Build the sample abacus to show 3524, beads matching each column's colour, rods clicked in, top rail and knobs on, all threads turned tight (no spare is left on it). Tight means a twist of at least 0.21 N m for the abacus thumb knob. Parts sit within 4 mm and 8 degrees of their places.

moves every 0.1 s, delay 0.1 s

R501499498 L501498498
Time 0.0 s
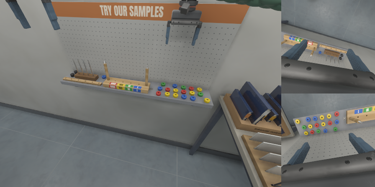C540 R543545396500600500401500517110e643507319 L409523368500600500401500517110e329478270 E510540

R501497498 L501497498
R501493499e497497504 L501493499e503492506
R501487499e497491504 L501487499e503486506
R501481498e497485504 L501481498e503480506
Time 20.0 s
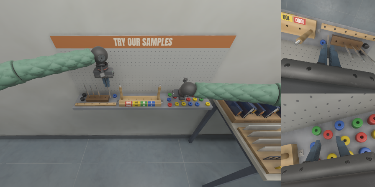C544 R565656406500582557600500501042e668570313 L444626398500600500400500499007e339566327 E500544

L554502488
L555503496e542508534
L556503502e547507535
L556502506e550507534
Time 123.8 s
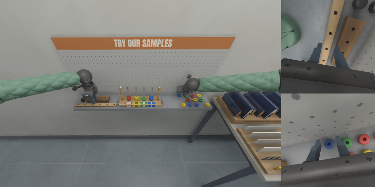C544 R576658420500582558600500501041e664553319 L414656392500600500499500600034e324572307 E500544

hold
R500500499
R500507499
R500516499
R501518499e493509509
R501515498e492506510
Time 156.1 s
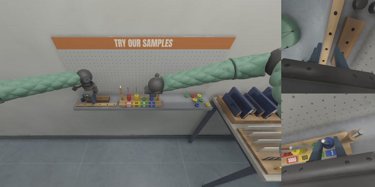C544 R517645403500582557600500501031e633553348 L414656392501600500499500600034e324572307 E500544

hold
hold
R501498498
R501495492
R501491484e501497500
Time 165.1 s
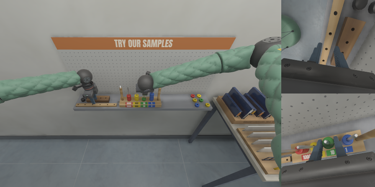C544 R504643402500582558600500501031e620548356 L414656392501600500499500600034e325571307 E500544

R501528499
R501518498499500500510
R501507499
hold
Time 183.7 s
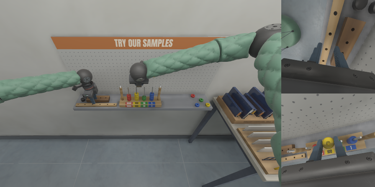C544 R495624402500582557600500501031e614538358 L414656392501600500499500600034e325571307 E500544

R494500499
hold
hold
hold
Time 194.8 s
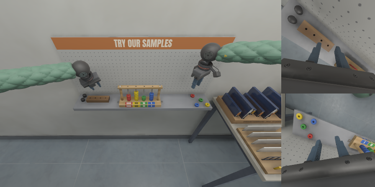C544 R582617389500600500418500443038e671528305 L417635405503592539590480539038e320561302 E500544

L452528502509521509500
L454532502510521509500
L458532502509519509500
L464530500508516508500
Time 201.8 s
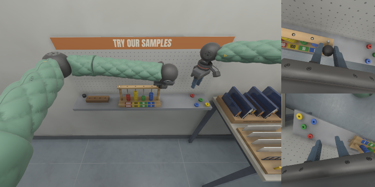C544 R581617389500600500418500443038e670528305 L529621396500582557600500500028e403566365 E500544

L497499499
hold
hold
hold
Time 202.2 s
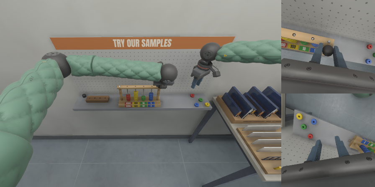C544 R581617389500600500418500443038e670528305 L528621396500582557600500500028e402566364 E500544

hold
L499499506
L499499514
L499499517
L499499514501500500500
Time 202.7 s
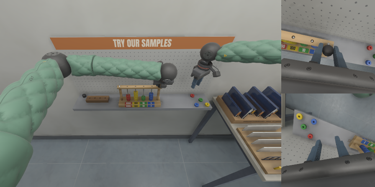C544 R581617389500600500418500443038e670528305 L528622399500582557600500501028e402566365 E500544

L499500508
L499502502
L499503499
L499504498
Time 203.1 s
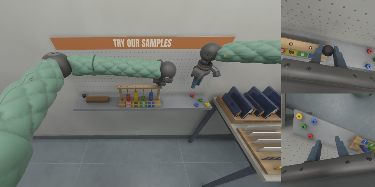C544 R581617389500600500418500443038e670528305 L528622403500582558600500501028e402566364 E500544

L499503498
L499503499
L499501499
hold
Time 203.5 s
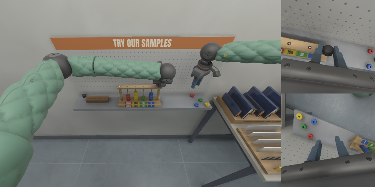C544 R581617389500600500418500443038e670528305 L528624403500582558600500501029e402568364 E500544

hold
L499499498500500500511
hold
hold
hold
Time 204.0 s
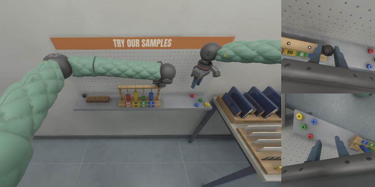C544 R581617389500600500418500443038e670528305 L528625403500582558600500500039e403568364 E500544

L499498499
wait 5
R494498500 L499494499
R486498502 L499487498
R472499505 L494481497500500500503
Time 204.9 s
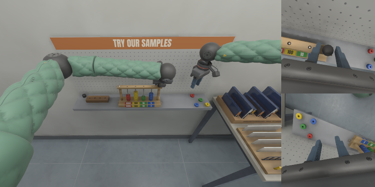C544 R579617389500600500418500443038e669528305 L528623403500582558600500501039e402568364 E500544

R456500508e471493539 L487480498
R445500511e464493546 L474484500
R442499512e460494547 L459491503500501500500
R442500512e458496545 L449495505
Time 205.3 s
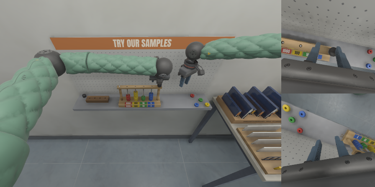C544 R561617393500600500418500443038e659525319 L521617403500582558600500500042e397564363 E500544

R442500512e455497544 L445497504500501500500
R446499511e458500539 L446500504500502500500
R451498510e459501535 L446504504
R461500507e466503528 L446508505500501500500
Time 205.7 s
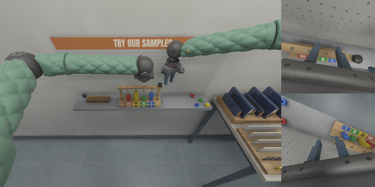C544 R539618398500600500418500443038e644522335 L499617405501582558600500498042e377562355 E500544

R473500505 L445511505500501500500
R486498502 L447512505500502500500
L447513504
L448513504500501500500
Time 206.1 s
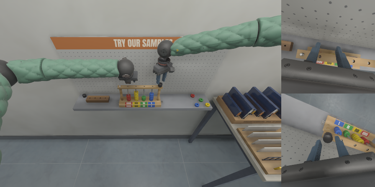C544 R529618401500600500418500443038e634521342 L477622408503582558600500496042e357563343 E500544

R501499499 L448513505500501500500
L447513505500501500500e467501469
L447513505500502500500
L448513505
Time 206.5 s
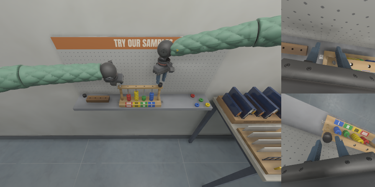C544 R529618401500600500418500443038e634521342 L455628410504582558600500494042e341564328 E500544

L447513505500501500500
L449513505500501501500
L448514505500502501500
L449515504
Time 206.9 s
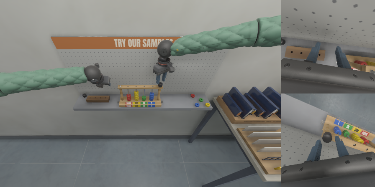C544 R529618401500600500418500443038e635521342 L432634413504582557600500492042e328565313 E500544

L449516504500501500500e484500475
L450519505500501500500e486501477
L451520505e489501481
L452523504500502500500
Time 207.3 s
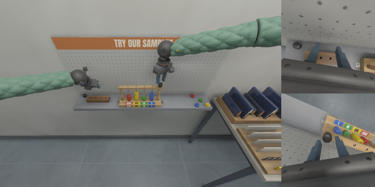C544 R529618401500600500418500443038e635522343 L413641415506582557600500490042e320565300 E500544

L454524504
R501498499 L457524504
L462522503501501500500
L472516502
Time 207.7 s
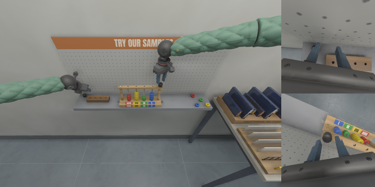C544 R530618401500600500418500443038e635521342 L391653418507582557599500488042e315566291 E500544

L482510501
L490504501
L497500499
hold
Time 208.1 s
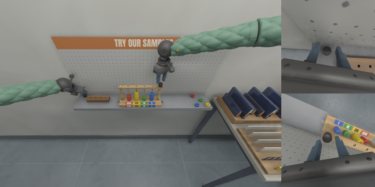C544 R530618401500600500418500443038e635521342 L384658418507582557599500487042e314567288 E500544

hold
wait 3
R503499499 L503498499
hold
hold
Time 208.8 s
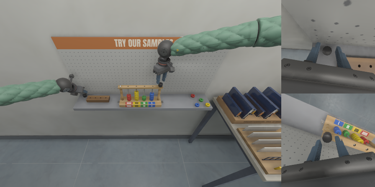C544 R530618401500600500418500443038e635521342 L384658418507582557599500487042e314567288 E500544

hold
L501507499
L501516499499501500500
L501519499
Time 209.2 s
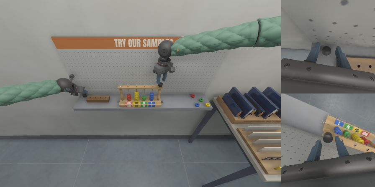C544 R530618401500600500418500443038e635522342 L384658418507581557599500487042e314567288 E500544

L501515499
L501508499
hold
hold
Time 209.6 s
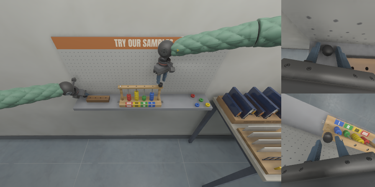C544 R530618401500600500418500443038e635522342 L384666418508582556599500486042e315570290 E500544

L501498498500500501481
hold
hold
hold
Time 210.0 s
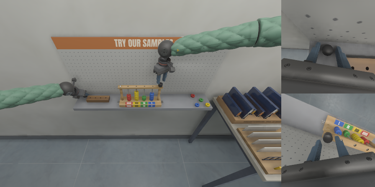C544 R530618401500600500418500443038e635522342 L384666418507582557599500486042e315570290 E500544

hold
hold
L501496499500500500493
L501489499
L502481499501500500504
